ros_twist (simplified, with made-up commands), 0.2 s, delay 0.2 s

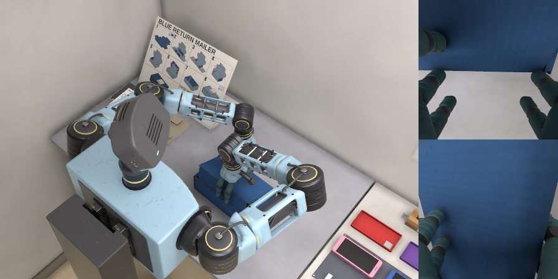R 417 -15 101, 11 0 -99, -99 4 -11, 102, tips 19 -58 133, 19 60 133, -19 60 133, -19 -58 132. L 536 43 91, 7 0 -100, 3 100 0, 97, tips 18 57 132, 19 -57 132, -19 -48 133, -19 49 133. Base. Camera -309 -546 1410, 48 43 -77, 66 -75 0

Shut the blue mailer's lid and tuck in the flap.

right_twist: {linear: {x: -0.002, y: 0.004, z: -0.001}, angular: {x: 0.02, y: 0.04, z: 0.00}}
right_gripper: {position: 0.085}
right_thumb: {thumb_x: 0.000, thumb_y: 0.016, thumb_z: 0.001}
right_index: {index_x: 0.000, index_y: -0.034, index_z: 0.008}
right_middle: {middle_x: 0.000, middle_y: -0.033, middle_z: 0.007}
right_ring: {ring_x: 0.000, ring_y: 0.012, ring_z: 0.003}
left_twist: {linear: {x: 0.000, y: 0.000, z: 0.000}, angular: {x: 0.00, y: 0.00, z: 0.00}}
left_gripper: {position: 0.079}
left_thumb: {thumb_x: 0.004, thumb_y: 0.016, thumb_z: -0.002}
left_index: {index_x: 0.000, index_y: -0.024, index_z: -0.004}
left_middle: {middle_x: 0.000, middle_y: -0.025, middle_z: -0.007}
left_ring: {ring_x: 0.000, ring_y: 0.025, ring_z: -0.007}
cmd_vel: {linear: {x: 0.000, y: 0.000}, angular: {z: 0.00}}
